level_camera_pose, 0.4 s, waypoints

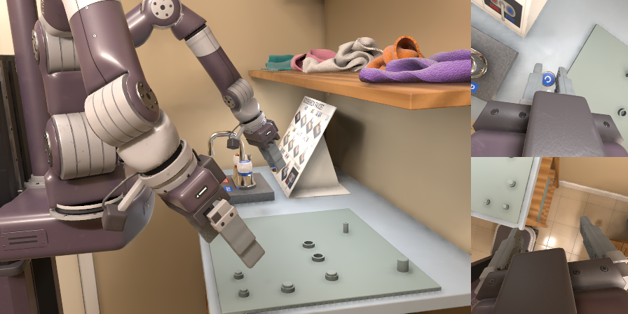R -21 237 578, 47 83 29, 53 -1 -85, 94. L 96 289 1236, 43 88 21, 47 -1 -88, 24. Base. Camera 423, -1 21 98, 100 6 0
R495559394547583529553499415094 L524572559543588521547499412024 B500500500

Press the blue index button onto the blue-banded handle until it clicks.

L509567585542586530558500419012
